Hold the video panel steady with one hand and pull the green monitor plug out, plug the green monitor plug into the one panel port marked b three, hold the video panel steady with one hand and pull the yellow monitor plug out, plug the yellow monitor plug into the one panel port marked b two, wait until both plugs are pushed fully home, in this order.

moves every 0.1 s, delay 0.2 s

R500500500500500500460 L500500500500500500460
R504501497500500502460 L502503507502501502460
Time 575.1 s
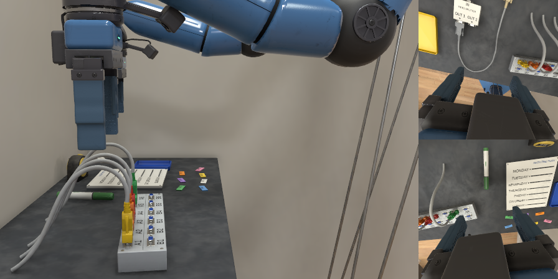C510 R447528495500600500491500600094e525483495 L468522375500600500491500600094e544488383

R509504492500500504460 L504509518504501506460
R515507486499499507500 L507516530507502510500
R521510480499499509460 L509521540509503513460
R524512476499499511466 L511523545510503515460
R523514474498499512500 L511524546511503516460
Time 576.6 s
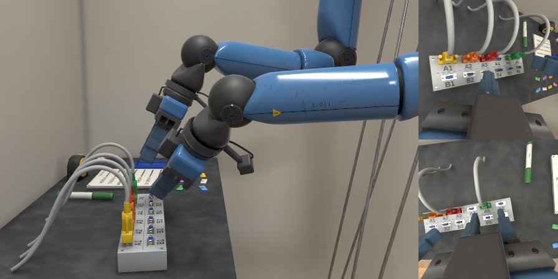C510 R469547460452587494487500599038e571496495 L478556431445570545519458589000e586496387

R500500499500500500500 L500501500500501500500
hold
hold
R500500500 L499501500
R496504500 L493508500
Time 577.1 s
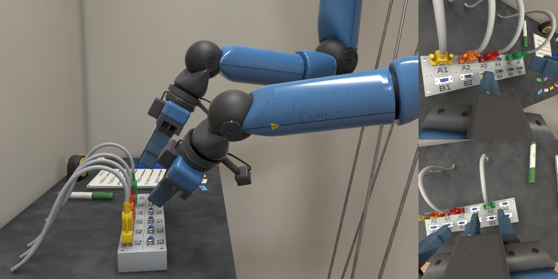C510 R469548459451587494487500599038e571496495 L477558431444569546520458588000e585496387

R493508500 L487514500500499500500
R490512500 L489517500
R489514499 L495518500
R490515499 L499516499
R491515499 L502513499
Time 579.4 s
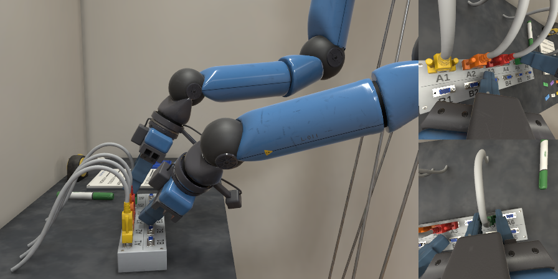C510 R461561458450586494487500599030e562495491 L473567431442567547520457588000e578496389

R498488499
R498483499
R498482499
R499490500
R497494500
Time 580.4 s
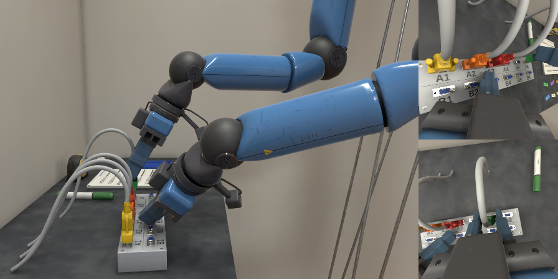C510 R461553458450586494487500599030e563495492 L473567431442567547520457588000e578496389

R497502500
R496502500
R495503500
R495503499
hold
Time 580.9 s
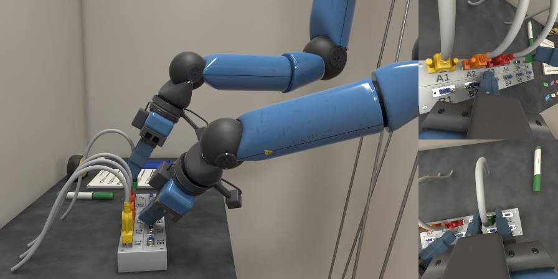C510 R461553458450586494487500599030e563495491 L473567431442567547520457588000e578496389

R497501500
hold
hold
R505501500 L503511499
R517501499 L502500499
R523501488 L503489495
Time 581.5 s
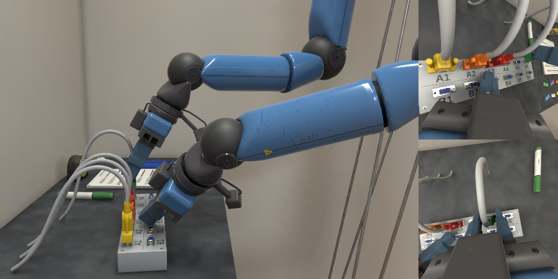C510 R461554458450586494487500599030e564496492 L473567431442567546520457588000e578496389

R522500470501500499500 L505478488
R518500459 L511477477
R512502457 L516485467
R506507465500500499500 L515491466
R502513476 L511494472
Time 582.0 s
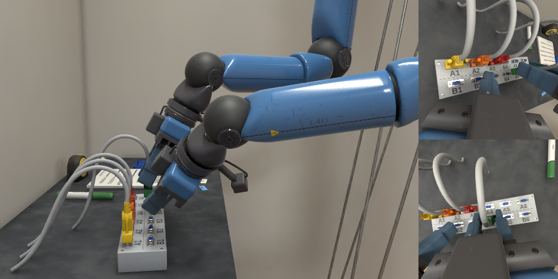C510 R471554443451587495488499599030e566496490 L477558422444569545519458588000e586496387

R500512488 L507497483
R500506496 L503499494
L501500499
hold
L500500500
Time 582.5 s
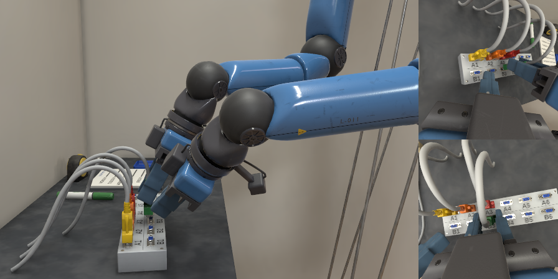C510 R472558436452587495488499599030e562495487 L481557414444569545519458588000e591496388

R500500500
R500500500
R501499500
R503499500 L499501500
hold
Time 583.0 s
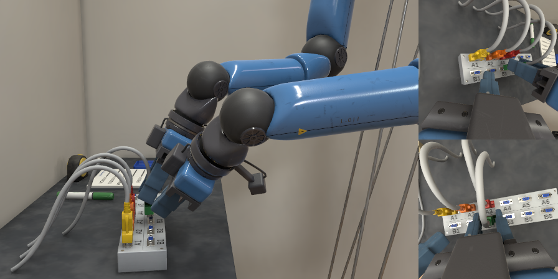C510 R472558436452587495488499599030e563495487 L480557413444569545519458589000e591496388

hold
L501500499
hold
L500500500
R500502501
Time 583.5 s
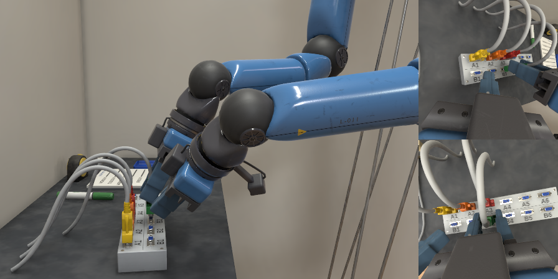C510 R473558436452587495488499599030e563495488 L480557413444569545519458589000e591496388

R500503501
R500504500
R500505500
R501507501
R501509501
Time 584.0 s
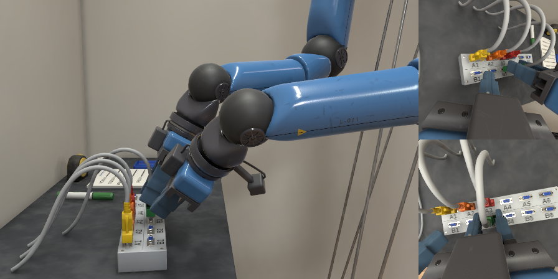C510 R473560436452587495487499599030e563495488 L480557413444569545519458589000e591496388

R501512501
R501514502
R502516502
R502515502
hold
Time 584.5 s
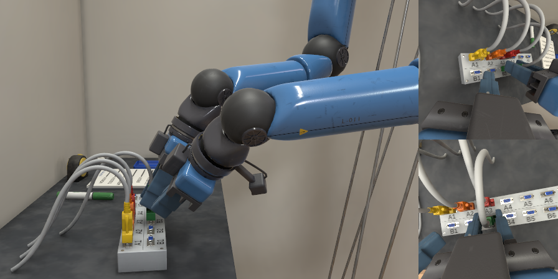C510 R473561436450586494488499599030e563495488 L481557413444569545519458589000e590496388

R502515502
hold
hold
R502510502
R501507501
R501503501
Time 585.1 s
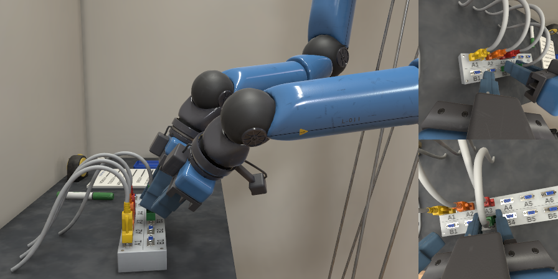C510 R473562436450586494488499599030e563495488 L481557413444569545519458589000e591496388

R501501501501500498510
R501500500501500499507
hold
hold
R501498500 L500499500499500500537
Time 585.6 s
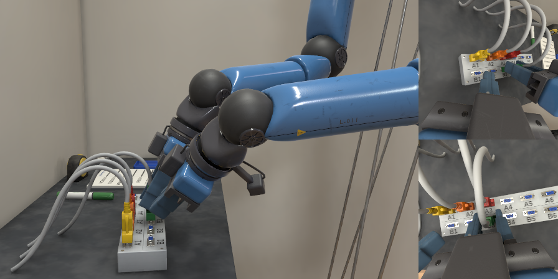C510 R473562436451587495487499599038e563495487 L480557413444569545519458589000e591496388

R506493501 L498498500496498499500
R512487502 L497495500493495497500
R518482504 L495492500490493496500
R521479507499500500463 L494490499487491496500
R518483520497500500500 L494488499485490495500
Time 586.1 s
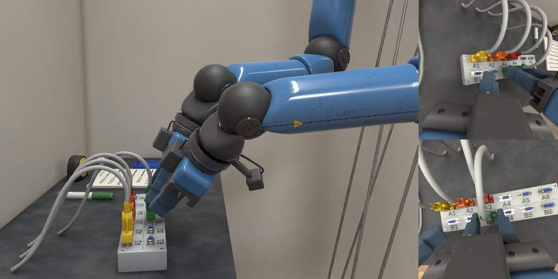C510 R476558436451587495487499599037e567496491 L479555413444574537514464592009e590496387

R508491532495500500500 L494488498485490495500
R487504531494500500500 L493488498486490495500
R470514521494500500500 L494489499487491495500
R470519510 L494491499489493496500
R480519503499500500500 L496494498492495497500
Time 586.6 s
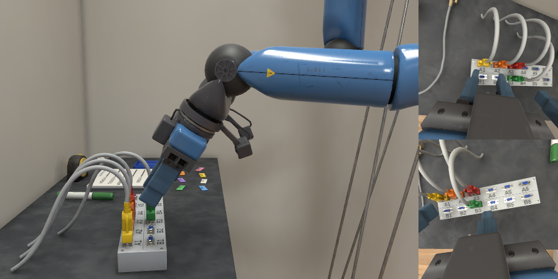C510 R478553449451587488487507599000e574496496 L476549413447585506494490599037e583496388

R491511500 L499497499496497499500
R498503500
L501499500
hold
hold
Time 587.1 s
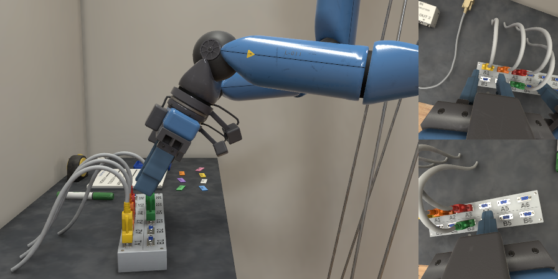C510 R471560450452586486487509599000e570496494 L475547412450586494487500599037e579496389

hold
R493508499 L497505500500500499500
R488515498 L495510500
R490516498 L493514500
R496516499 L491516499499499500500
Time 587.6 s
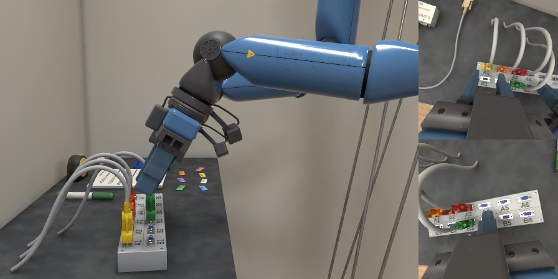C510 R469562450452586486487509599000e567496492 L474548412451587494487500599037e578496389

R499516500 L489517499
R501514501 L489517499500500500500
R503515502 L490516498
R503519502 L490515498
R504520502 L491512499
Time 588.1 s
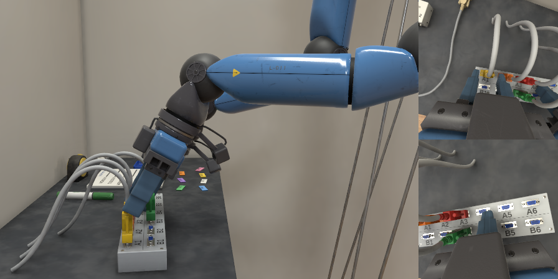C510 R467568449450586486487509599000e564495491 L469557412451587493486500599037e572495391

L492509500
L494506500
L496503500
hold
hold
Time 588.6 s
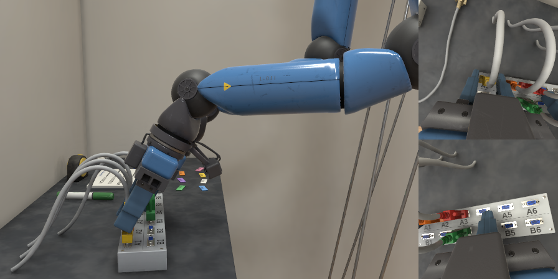C510 R467568449449585486487509599000e565496491 L466561411451587493487500599037e569495392

L497501500500500499463
hold
hold
hold
hold
